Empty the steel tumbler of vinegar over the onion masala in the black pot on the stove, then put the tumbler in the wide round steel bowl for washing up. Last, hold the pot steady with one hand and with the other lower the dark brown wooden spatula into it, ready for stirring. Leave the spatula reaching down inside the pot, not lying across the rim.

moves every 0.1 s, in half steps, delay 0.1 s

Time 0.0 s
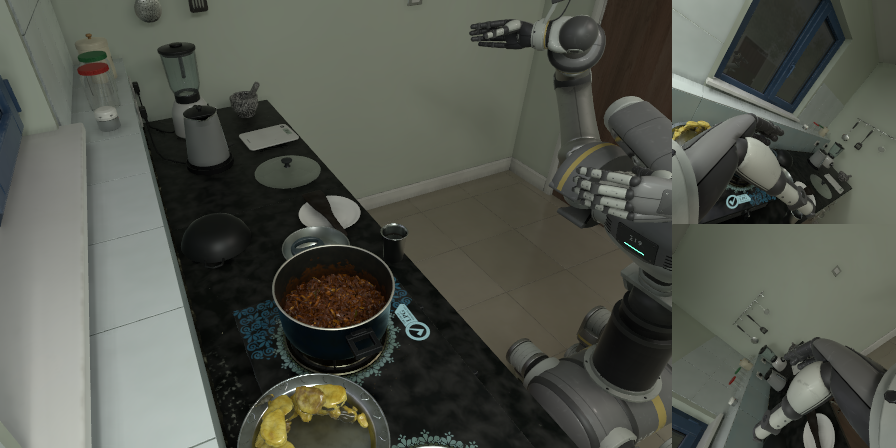C537 R574576527400509496497509600081t513490603i518589604m503590605r489590602l476588586e649616560 L592593398474520594596510525081t513510603i518411604m503411605r489410602l476412586e636656323

hold
R494508499e486508501 L496508498
R487522495502500498500e460530502 L489526495502500498500e497518486
R481540492502500496500e438554500 L483546494502500496500e490532477
R483552492e432572499 L485558493e484540475
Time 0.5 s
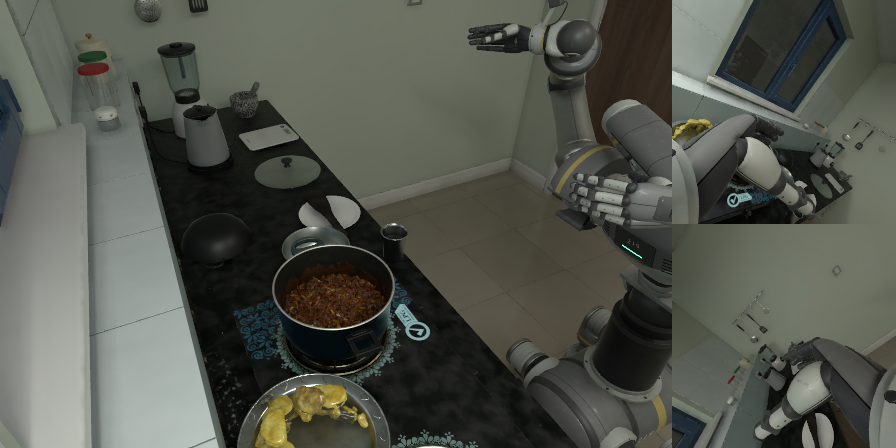C537 R573579527401510496497508600081t513490603i518589604m503590605r489590602l476588586e646619560 L591597398474519594596509525081t513510603i518411604m503411605r489410602l476412586e636658322

R494554497e436580500 L496556498e482542476
R508546503e443576497 L506544501e480534478
R513540507e447570495 L511536505e476526480
R513532507500500502500e465560491 L511528505e474516482
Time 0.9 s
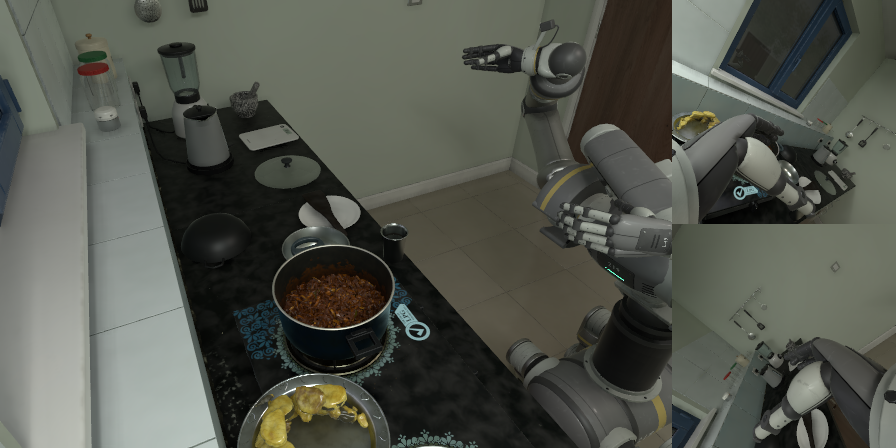C537 R572590526401511496497508600081t513490603i518589604m503590605r489590602l476588586e631635560 L590609397474519595596508525081t513510603i518411604m503411605r489410602l476412586e632667317

R515516507498500504500e489542491 L515510507498500504500e477500488
R517500506 L515496507e489492495
L510494503
hold
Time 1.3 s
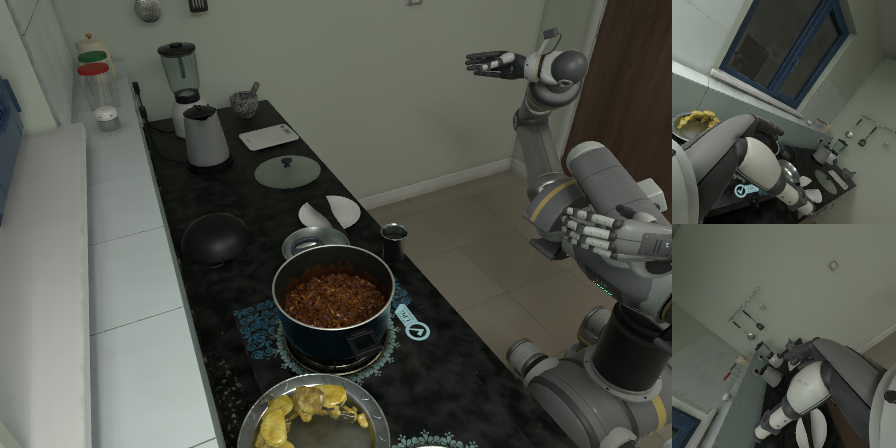C537 R574593527400509496497509600081t513490603i518589604m503590605r489590602l476588586e627645558 L592611398473520594596510525081t513510603i518411604m503411605r489410602l476412586e628668314

hold
R492504497
R487504493504494496500e508502499
R479508488507486491500e516502498
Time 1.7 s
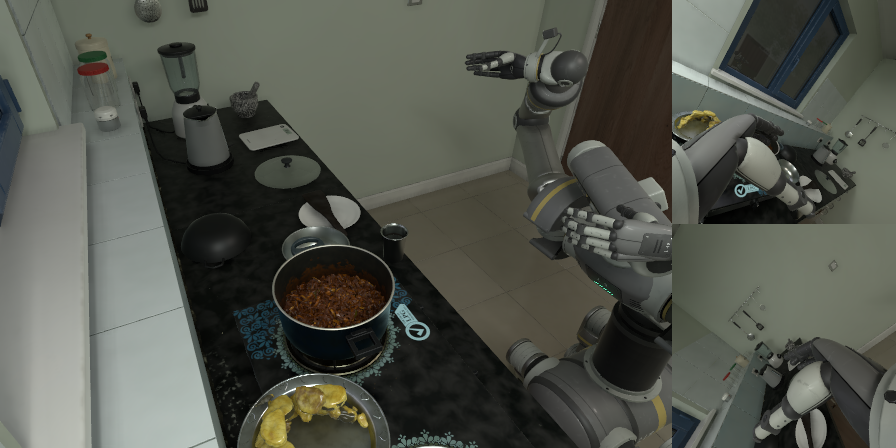C537 R574593527401509496496509600081t513490603i518589604m503590605r489590602l476588586e627644559 L592611398473520594596510525081t513510603i518411604m503411605r489410602l476412586e628668314

R466512479511480489500e514502501
R457516476515476487500e508502499
R453520474516474482500e510502499
R451522473516470482500e496504500
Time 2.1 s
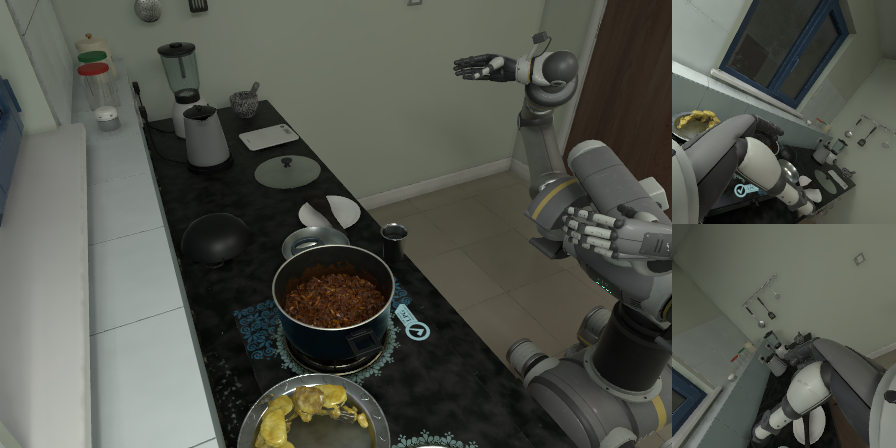C537 R566596522404520482482501598081t513490603i518589604m503590605r489590602l476588586e630645559 L592611398473520594596510525081t513510603i518411604m503411605r489410602l476412586e628668314

R451524473516468482500
R450528477517468484500
R450534477515468485500
R450538479515468485500
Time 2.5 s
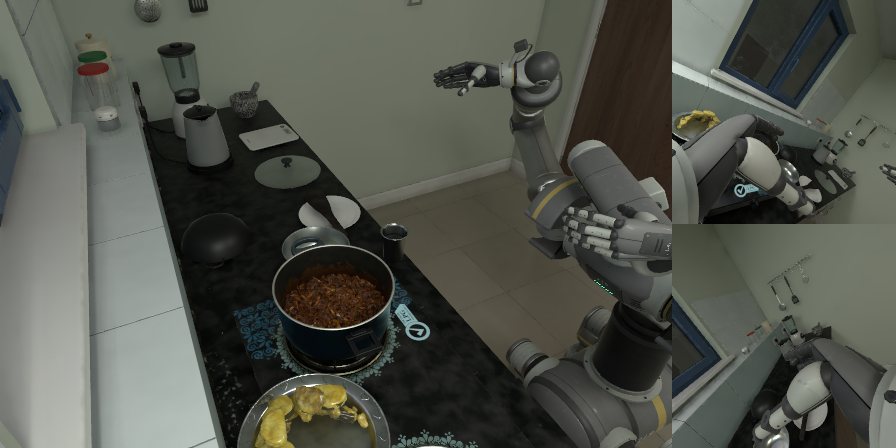C537 R556602516413535464459493591081t513490603i518589604m503590605r489590602l476588586e625647560 L592611398473520594596510525081t513510603i518411604m503411605r489410602l476412586e628668314

R452542483515468487500
R452546485513466487500
R452554487513466487500e470546505
R453560489511466487500e494540505
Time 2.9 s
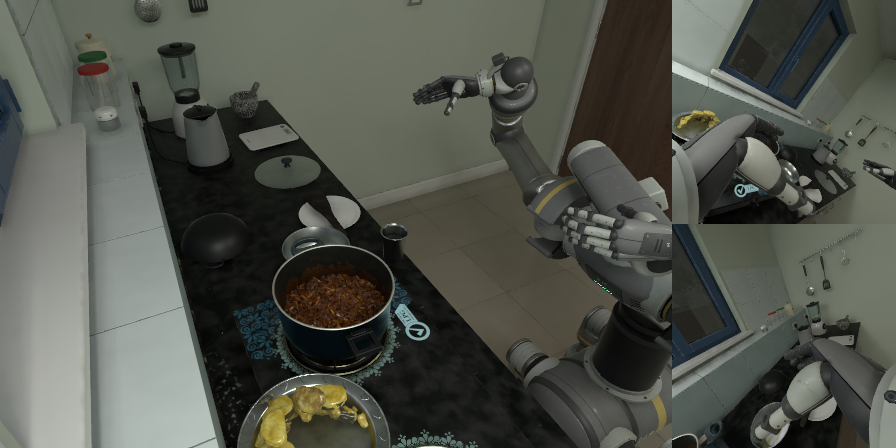C537 R546612511429547448437489577081t513490603i518589604m503590605r489590602l476588586e614656561 L592611398473520594596510525081t513510603i518411604m503411605r489410602l476412586e628668314

R453568494509466487500e519536506
R454576498509466489500
R456586502507466491500
R458594506505466491500
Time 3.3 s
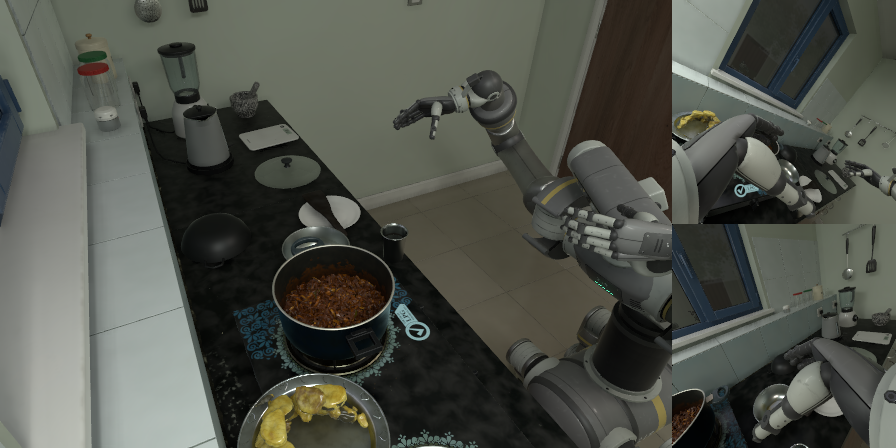C537 R537626510446556437421490560081t513490603i518589604m503590605r489590602l476588586e616663562 L592611398473520594596510525081t513510603i518411604m503411605r489410602l476412586e628668314

R465602509503468492500
R469606513501472492500e532532501
R477608516499476492500e530534499
R484610518497478494500e530532497
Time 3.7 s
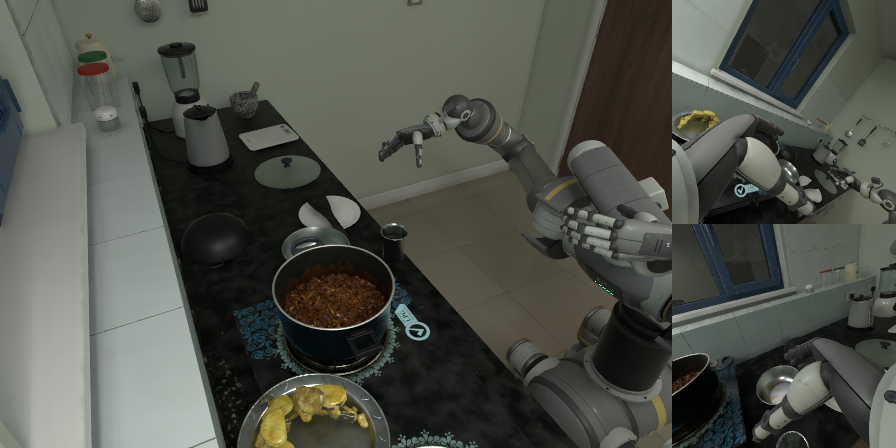C537 R530647511465560428408494539081t513490603i518589604m503590605r489590602l476588586e624670563 L592611398473520594596510525081t513510603i518411604m503411605r489410602l476412586e628668314

R492610519498482496500e536530497
R500608520498484496500e532530495
R506604520498488496500e529532493
R508598517498490496500e527530493
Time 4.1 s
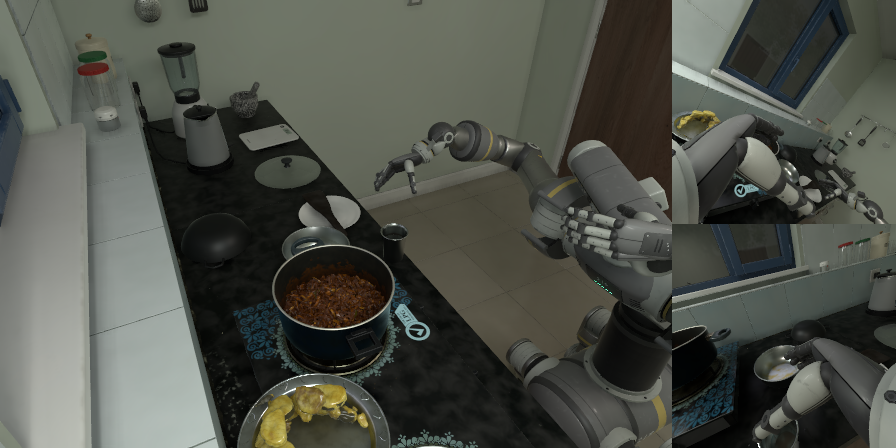C537 R529673515480559422403498524081t513490603i518589604m503590605r489590602l476588586e631677562 L593611398473520594596510525081t513510603i518411604m503411605r489410602l476412586e628668314

R507582513500492496500e520526494
R509560511500494498500
R505534508
hold
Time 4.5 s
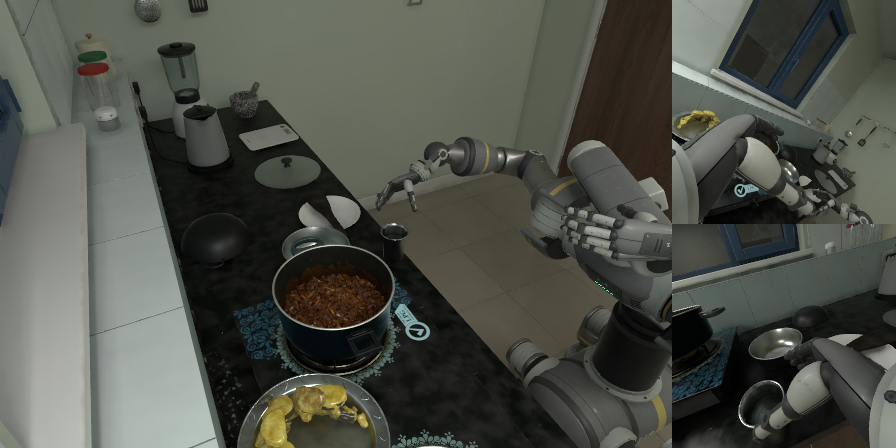C537 R530688518485559421402500519081t513490603i518589604m503590605r489590602l476588586e636683560 L592611398473520594596510525081t513510603i518411604m503411605r489410602l476412586e628668314

hold
hold
R499514490
R498530480
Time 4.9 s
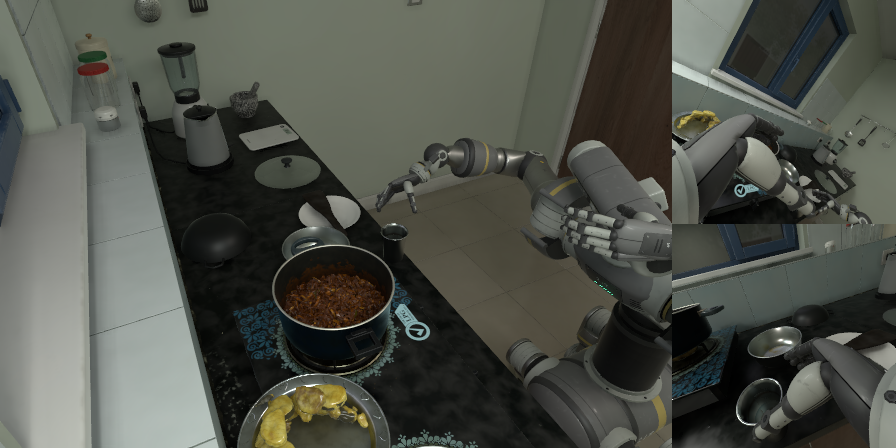C537 R530690518485559421402500519081t513490603i518589604m503590605r489590602l476588586e636683560 L592611398473520594596510525081t513510603i518411604m503411605r489410602l476412586e628668314

R496544474
R495550470
R495548468
R495542470e490504501
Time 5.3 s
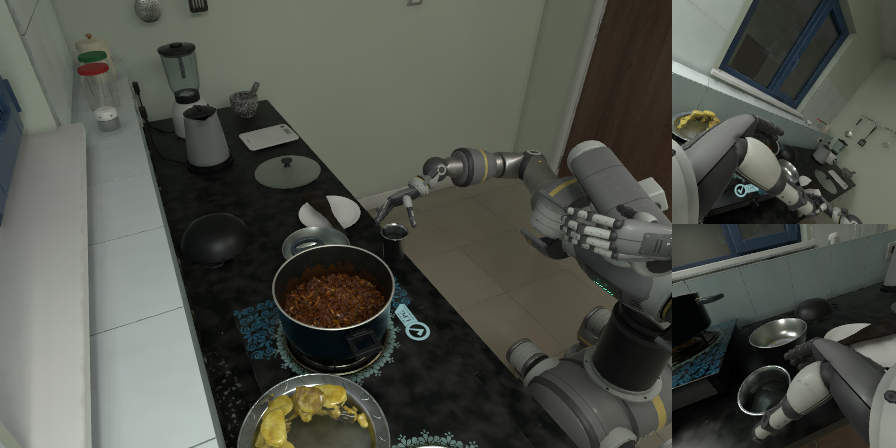C537 R530699512485559421402500519081t513490603i518589604m503590605r489590602l476588586e636683560 L592611398473520594596510525081t513510603i518411604m503411605r489410602l476412586e628668314

R496532474
R498520482
R499512490
hold
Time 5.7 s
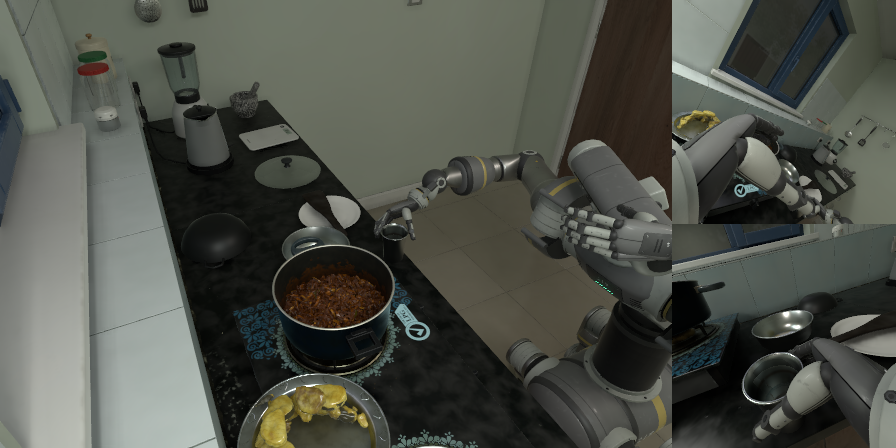C537 R529705507485559421402500519081t513490603i518589604m503590605r489590602l476588586e634683561 L592611398473520594596510525081t513510603i518411604m503411605r489410602l476412586e629668314

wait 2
Rt500503501m500497500r500497500l500498501
Rt500507501m500493500r500493500l500495503
Rt500510501m500490500r500490500l500493504
Rt500511500m500489500r500490500l500493503
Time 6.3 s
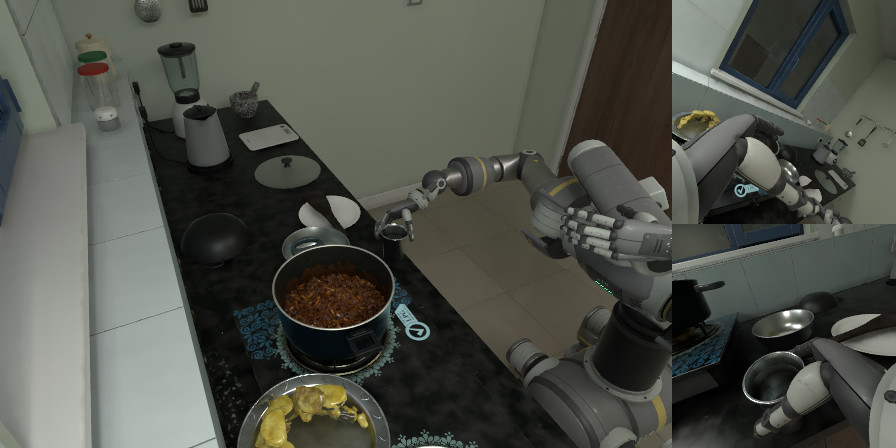C537 R529705507485559421402500519080t513494605i518589604m503585605r490585602l476585588e634683561 L592611398473520594596510525081t513510603i518411604m503411605r489410602l476412586e629668314

Rt500510500m500489500r500489500l501492503
Rt500502501i500497501m500501500r500501500l501500500
Rt500503501i500495501m500503500r500504500
Rt500506501i500493502m500498500r500505500l500503499
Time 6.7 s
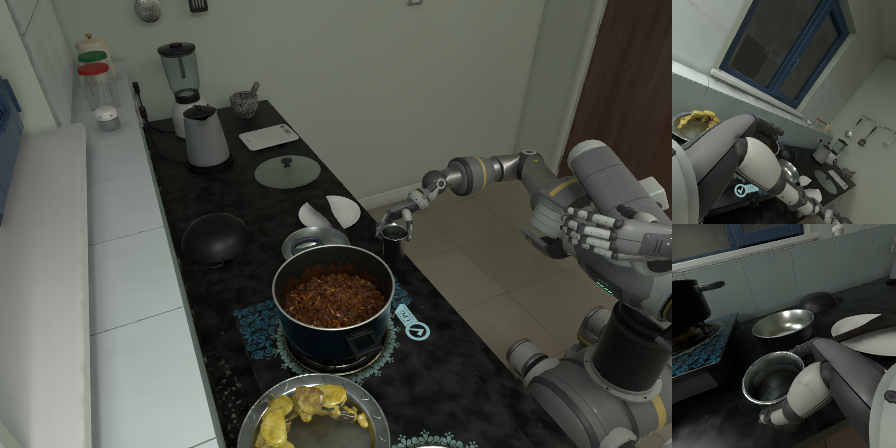C537 R529705507485559421402500519068t513502605i518588605m503578605r490577602l477579590e634683561 L592611398473520594596510525081t513510603i518411604m503411605r489410602l476412586e629668314

Rt500510500i500493502r500498500l500498501
Rt500510500i500494502m500496500r500496500l500497501
Rt500511499i500494501
Rt501513499i500493501m500497500
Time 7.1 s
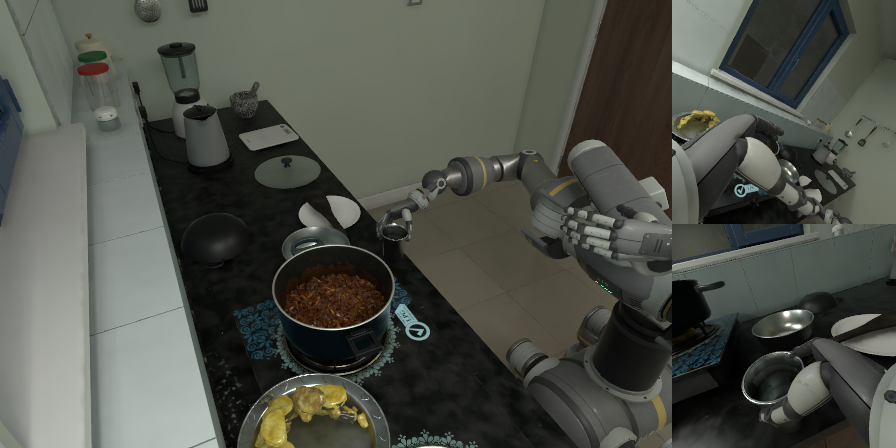C537 R529705507485559421402500519064t513504605i518584606m503577605r490577602l477578591e634683561 L592611398473520594596510525081t513510603i518411604m503411605r489410602l476412586e629668314

Rt501515499
R500490500t501516499i500495501m500495500r500499500l500499501
R500474500t501518499i500494501m500493500r500498500
R498452498500498500500
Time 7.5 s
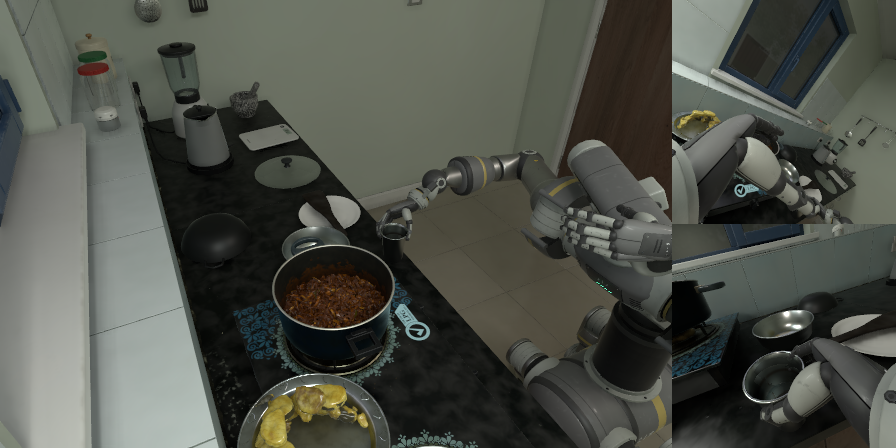C537 R529705507485559421402500519061t512506605i518581606m503577605r490576602l477578591e634682561 L592611398473520594596510525081t513510603i518411604m503411605r489410602l476412586e629668314

R495434494502496500500t502520498i499492500m500492499
R491418491504496502500e474486504
R486408483508494503500t502523497i500492500m501491499l500499500e462484506
R479402474510494503500t502524497i500492501m501490500r500499500e444478505
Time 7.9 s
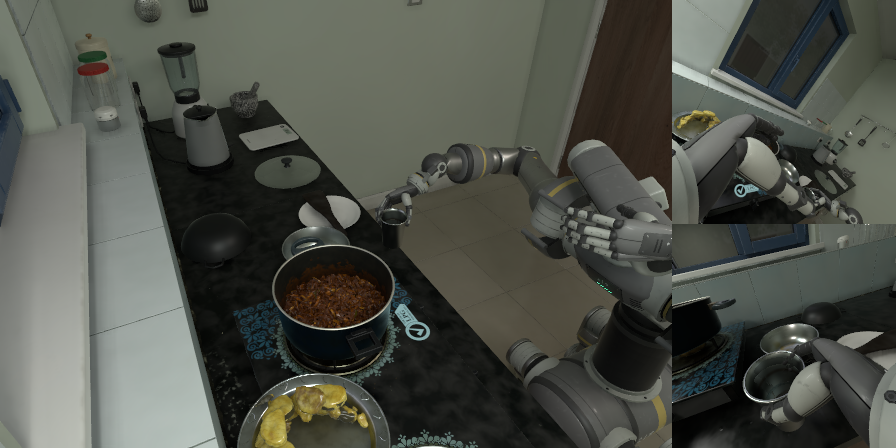C537 R528689506486561422401499516059t513506605i517579606m503577605r490575602l477576591e631680562 L592611398473520594596510525081t513510603i518411604m503411605r489410602l476412586e629668314

R474402464512492503500t501525496i500490501m501489499r500498500l500499500e426472503
R468402457512492503500e414472500
R463406451512492503500t501527495i500488501m500488499r500496500e403468493
R461410446513492505500t502528495m500487499e394470484
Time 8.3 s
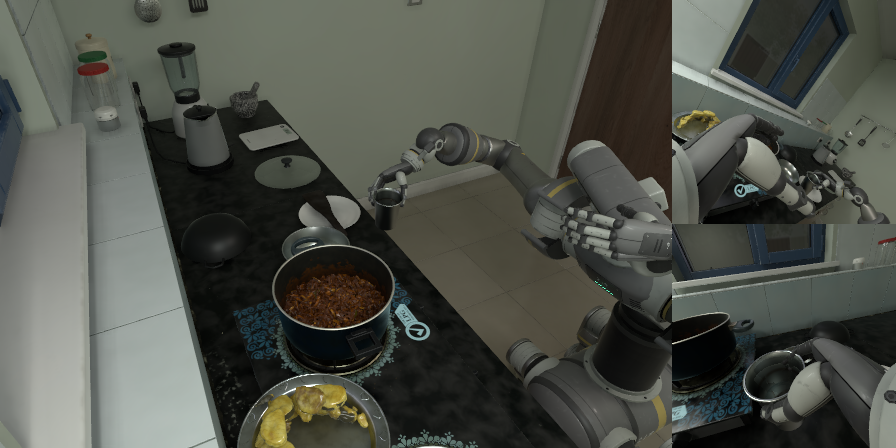C537 R522668498489568427401496511059t513507605i517579606m503577605r490574602l477575591e616674562 L592611398473520594596510525081t513510603i518411604m503411605r489410602l476412586e628668314

R458412444513490505500t502529494i500487501
R458412442512490503500
R458420440512492503500
R453434434513492505500
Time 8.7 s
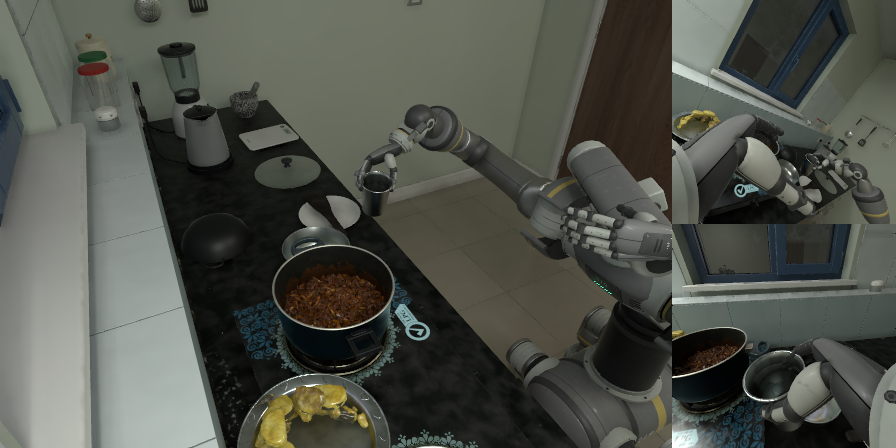C537 R513650486493574433400493503058t513507605i517579606m503577605r489574602l477575591e592667557 L592611398473520594596510525081t513510603i518411604m503411605r489410602l476412586e628668314

R447450429515492505500
R442466421514492503500t500527496i500489501m501488499
R439478413512492503500t500525496i500490501m501489499e419464429
R437488410513492505500t500523497i500491501 L500500500
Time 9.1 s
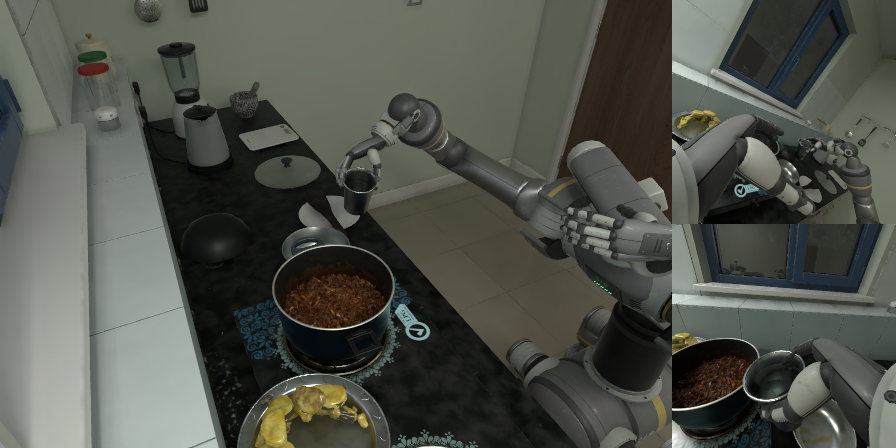C537 R502640470495580441401491496059t513507605i517579606m503577605r489573602l477575591e570661543 L592611398473520594596510525081t513510603i518411604m503411605r489410602l476412586e628668314

R437490410513492505500t500521497i500493500m500490499
R437496412512492503500i500493501r500498500
R438496416512492503500t500524497i500492501
R447494427511494505500i500491501m501489499r500497500e458472424
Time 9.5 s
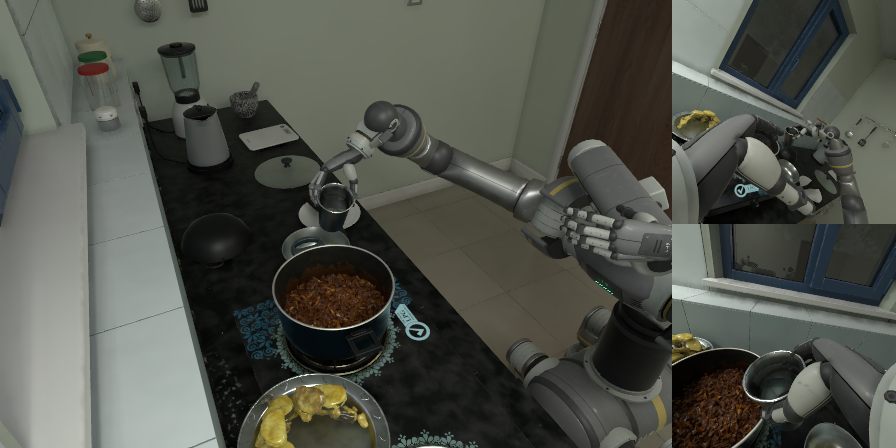C537 R488639450497586448401489488059t513507605i517579606m503577605r489573602l477575591e556654526 L592611398473520594596510525081t513510603i518411604m503411605r489410602l476412586e629668314

R460492442508496503500t501528495i500489501m501488499e474474440
R474494462506498503500t501530495i500488501
R488498483t501531494
hold
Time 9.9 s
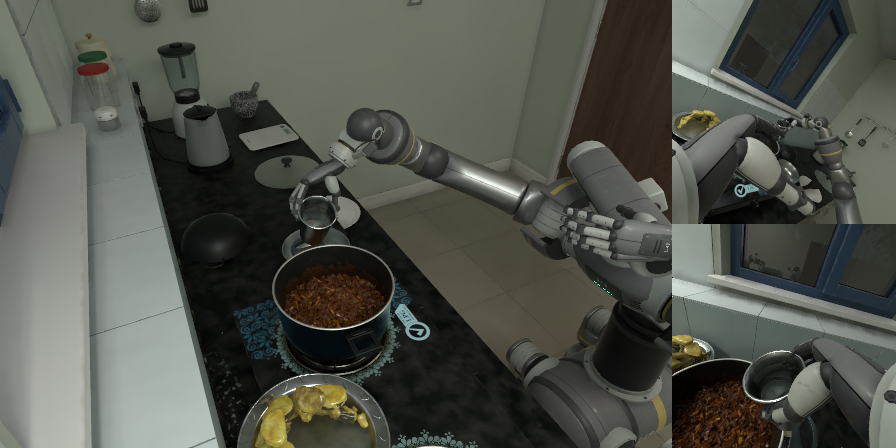C537 R481638440497588453402488485059t513507605i518578606m503577605r489573602l477575591e549649512 L592611398473520594596510525081t513510603i518411604m503411605r489410602l476412586e628668314

hold
hold
R500500498506498503500
R500502496515498507500
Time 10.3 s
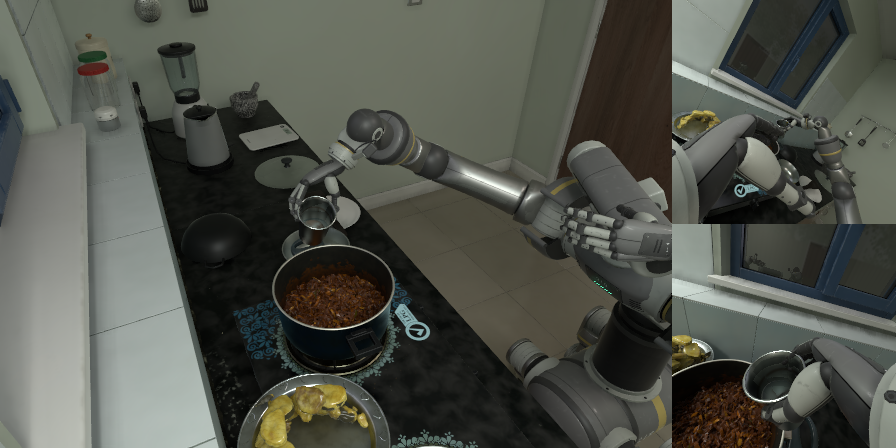C537 R481638439496589454402487485058t512507605i518578606m503577605r489573602l477575591e549649512 L592611398473520594596510525081t513510603i518411604m503411605r489410602l476412586e628668314

R499502494523496510500t502529495i500489501
R499504490529496511500
R499504490533496513500t501528495i500490501
R501504490534494515500
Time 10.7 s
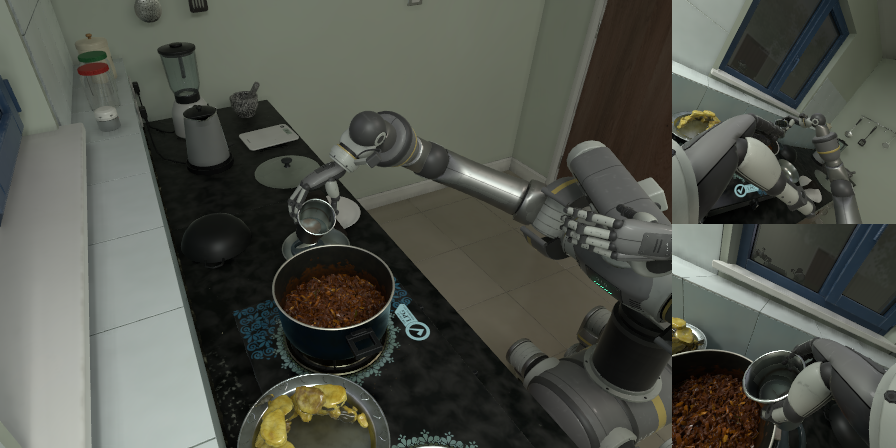C537 R480639439490595470404483479059t513507605i518578606m503577605r489573602l477575591e548647509 L592611398473520594596510525081t513510603i518411604m503411605r489410602l476412586e628668314

R501504490534494515500
R501506490532496515500
R501504488532496515500
R501504490529494513500e501484486
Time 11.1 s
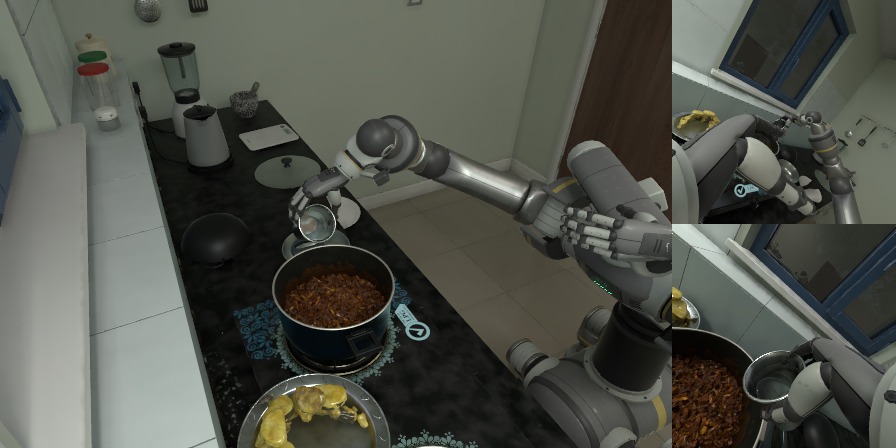C537 R480641437481598490406479472059t513507605i518579606m504577605r489573602l477575591e547644505 L592611398473520594596510525081t513510603i518411604m503411605r489410602l476412586e628668314

R503504490527494513500t501527496
R503504490527496513500
R503504488527496513500
R503504488525496514500
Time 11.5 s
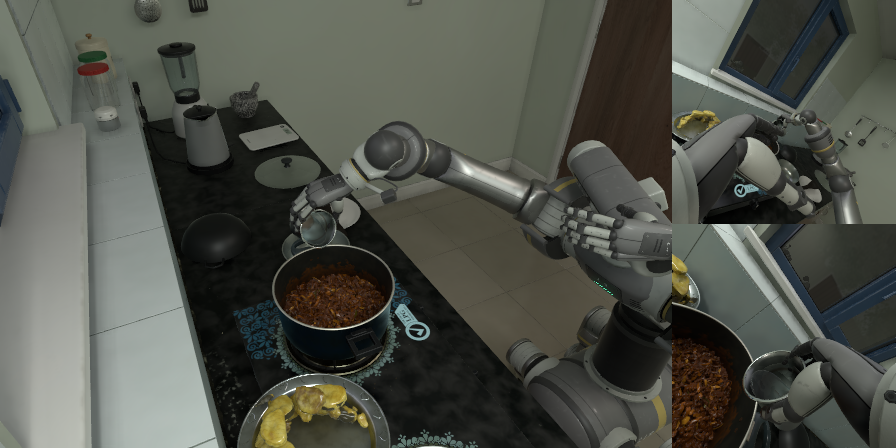C537 R480642436471595510410476464059t513507605i518579606m504577605r489573602l477575591e547642502 L592611398473520594596510525081t513510603i518411604m503411605r489410602l476412586e628668314

R505504489525496514500t501530494i499489500m500488499
R505504489525496514500
R505504487526496516500
R505506487526496516500
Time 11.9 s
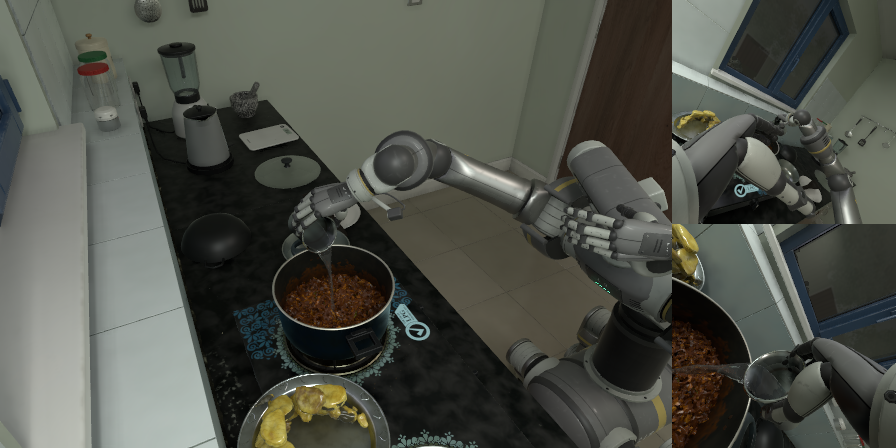C537 R480642434460587529414475456058t513507605i517578605m503577605r489573602l477575591e547641499 L592611398473520594596510525081t513510603i518411604m503411605r489410602l476412586e628668314

R505506489525496514500t500528495i500489501e501490490
R505504489525496514500t500525496i500491501m500488499e503488492
R507502487526494516500t499523496i500492501m500489499r501497500
R507504485526494518500t499522497i500493501e495506488
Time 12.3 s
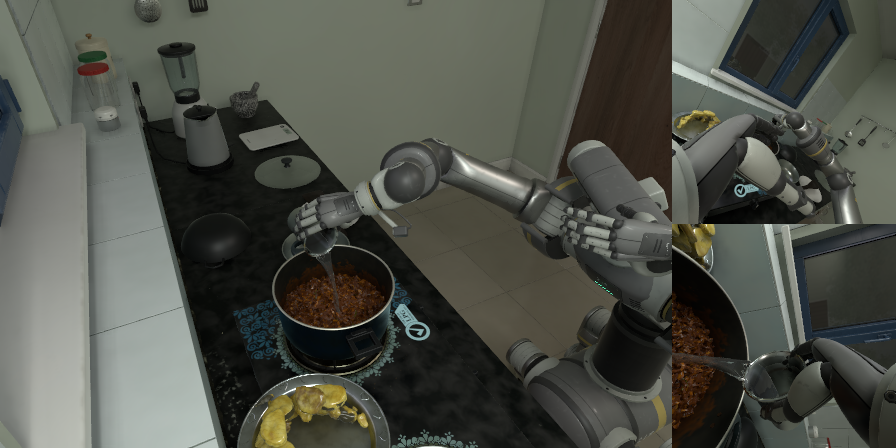C537 R481643432449575543418474448058t513507605i517579605m503577605r489573602l477575591e547639497 L592611398473520594596510525081t513510603i518411604m503411605r489410602l476412586e628668314

R505506485526496518500t499521497m501490499r501498500e490514485
R505504487526496516500
R505500491521496512500t499523497
R505498493517498510500
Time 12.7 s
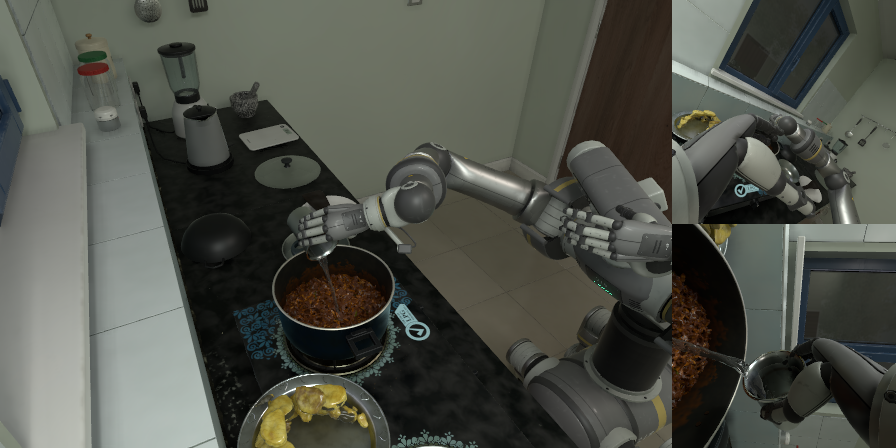C537 R482644429439559553424475440059t513507605i518579606m504577605r490573602l477575591e546641495 L592611398473520594596510525081t513510603i518411604m503411605r489410602l476412586e628668314

Rt499525496i500491501m500489499
Rt500529495i500489501m500488499r500497500
R500500500500500500500t500530494i500488501
Rt500532494i500487501m500485499l500498500
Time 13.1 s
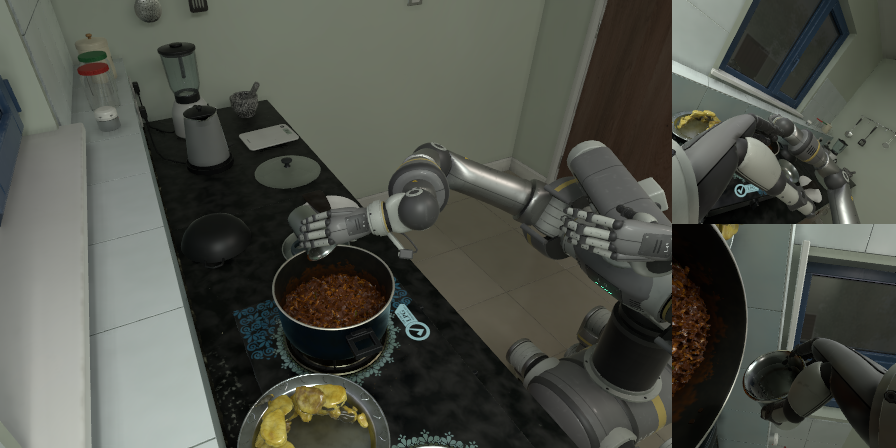C537 R482644429437554556425476439058t513507605i518579606m504577605r490573602l477575591e546640494 L592611398473520594596510525081t513510603i518411604m503411605r489410602l476412586e628668314

Ri500487500
hold
hold
Rt501530494i500489501m500487499
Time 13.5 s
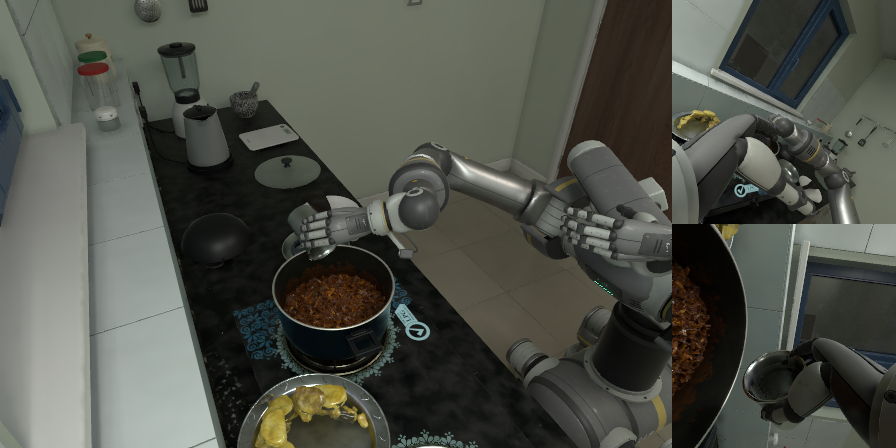C537 R482643429437554556425476439058t512507605i518578605m503577605r490573602l477573591e546640494 L592611398473520594596510525081t513510603i518411604m503411605r489410602l476412586e628668314

Rt501529495i500490501
Rt500526496i500491501m500488499
Rt500525496i499492500
Rt500524496r500498500
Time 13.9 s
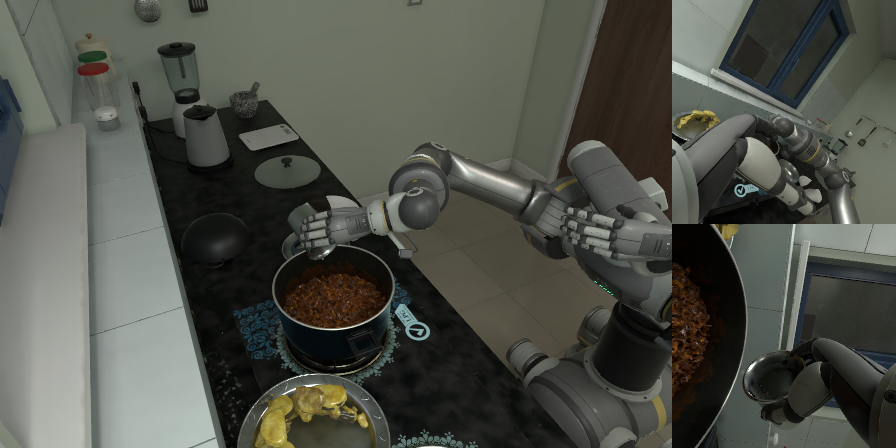C537 R482643429437554556425476439058t512507605i518578606m503577605r490573602l477573591e546640494 L592611398473520594596510525081t513510603i518411604m503411605r489410602l476412586e628668314

hold
hold
Rt501527496i500491501
Rt501528495i500490501m500487499
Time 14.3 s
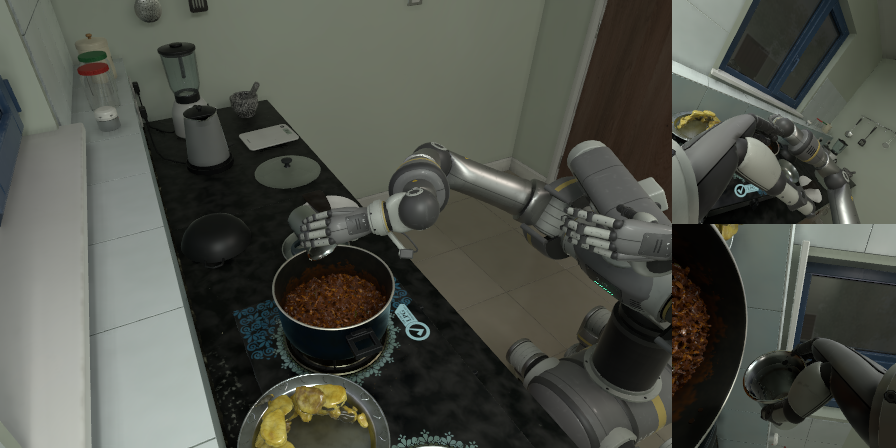C537 R482643429437554556425476439058t513507605i517578605m503577605r490573602l477573591e546640494 L592611398473520594596510525081t513510603i518411604m503411605r489410602l476412586e628668314

hold
Rt501529495i500489501r500497499
Rt501530495
Rt500528495
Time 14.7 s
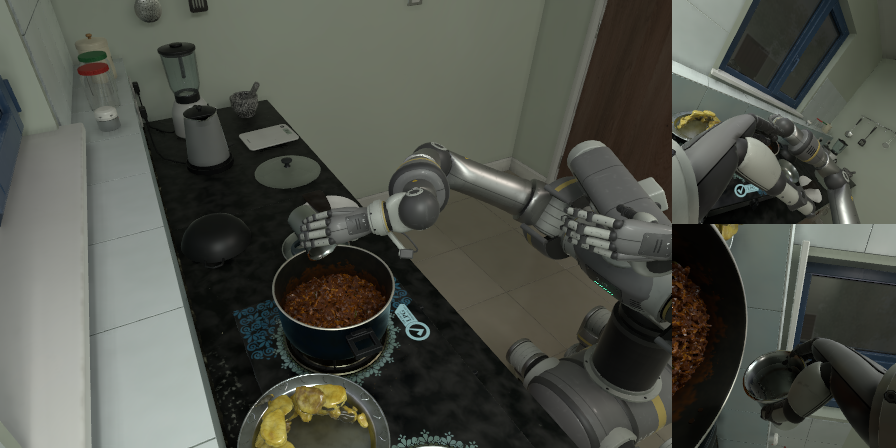C537 R482643429437554556425476439058t513507605i517578605m503577605r489573602l477573591e546640494 L592611398473520594596510525081t513510603i518411604m503411605r489410602l476412586e628668314

Rr500497500
Rt500527496i500490501
Rt500525496i500491501m501488499
hold
